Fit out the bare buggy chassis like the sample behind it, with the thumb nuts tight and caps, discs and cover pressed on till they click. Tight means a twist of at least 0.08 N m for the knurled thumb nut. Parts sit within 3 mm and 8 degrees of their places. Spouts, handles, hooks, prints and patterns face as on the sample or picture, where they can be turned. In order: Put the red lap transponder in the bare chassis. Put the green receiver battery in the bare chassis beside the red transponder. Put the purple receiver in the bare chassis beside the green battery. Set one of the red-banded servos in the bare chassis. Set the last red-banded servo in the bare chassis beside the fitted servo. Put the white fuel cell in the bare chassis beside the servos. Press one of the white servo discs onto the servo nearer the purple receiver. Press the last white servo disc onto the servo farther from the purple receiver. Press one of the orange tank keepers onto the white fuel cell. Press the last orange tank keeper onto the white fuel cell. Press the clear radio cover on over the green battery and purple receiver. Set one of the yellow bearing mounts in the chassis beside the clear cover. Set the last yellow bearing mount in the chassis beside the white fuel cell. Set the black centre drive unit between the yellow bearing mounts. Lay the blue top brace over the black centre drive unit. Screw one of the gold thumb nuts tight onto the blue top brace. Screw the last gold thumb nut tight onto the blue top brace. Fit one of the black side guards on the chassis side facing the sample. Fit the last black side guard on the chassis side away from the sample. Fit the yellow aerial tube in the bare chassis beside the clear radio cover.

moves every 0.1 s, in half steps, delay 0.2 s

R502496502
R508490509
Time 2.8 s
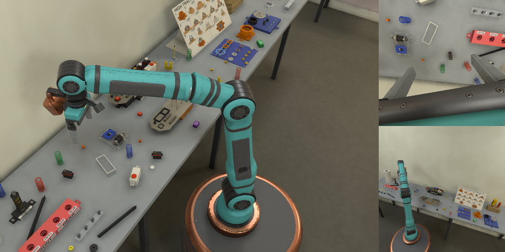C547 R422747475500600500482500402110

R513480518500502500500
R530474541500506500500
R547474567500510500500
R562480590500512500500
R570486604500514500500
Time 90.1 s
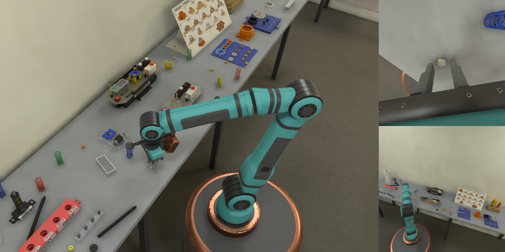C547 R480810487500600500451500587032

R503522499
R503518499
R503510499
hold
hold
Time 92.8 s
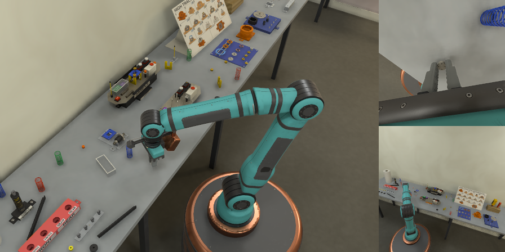C547 R481803492500600500451500587016

R536448622500502500500
R540468631
R540482636
R542490638503502499500
R542494638
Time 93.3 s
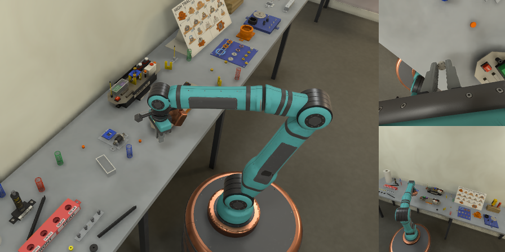C547 R488794515499600499451501587016

R542494638503502499500
R542494638
R543494638503502499500
R542494640
R542494639503502499500
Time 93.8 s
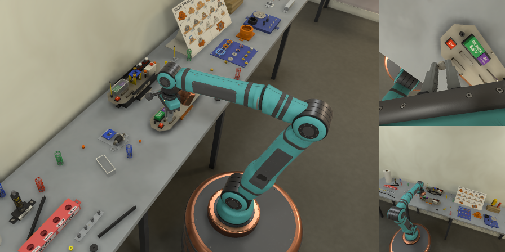C547 R496793543499600499452500588016

R543494639
R543496639501502498500
R543496639
R542496638503502499500
R542496638503502499500
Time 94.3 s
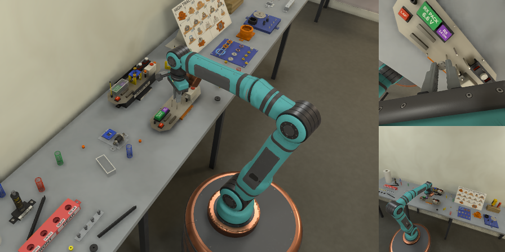C547 R504792572499600499453501588016

R542494638503502499500
R539496631
R535502618
R526516588
R517528554
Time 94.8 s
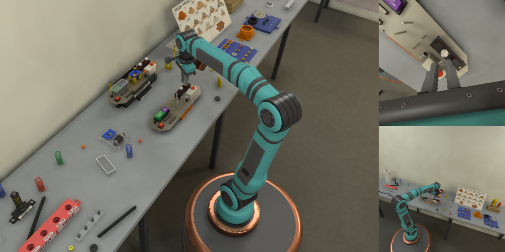C547 R512791599500600500454500589016

R509526525
R504514509
R502504501500502500500
hold
hold
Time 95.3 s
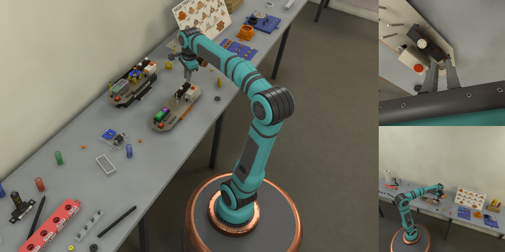C547 R514795607500600500454500589016

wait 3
R502496496
hold
hold
R501510498
R501520498502498501500
R501526498
R501524498
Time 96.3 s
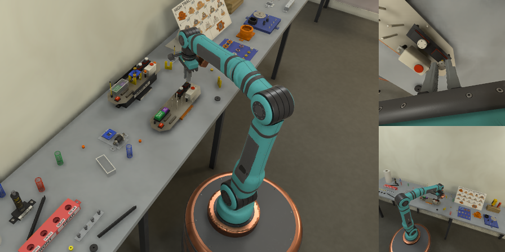C547 R514797607500600500455500589016

R501514498
hold
hold
R501508498
R501514498
R501522498
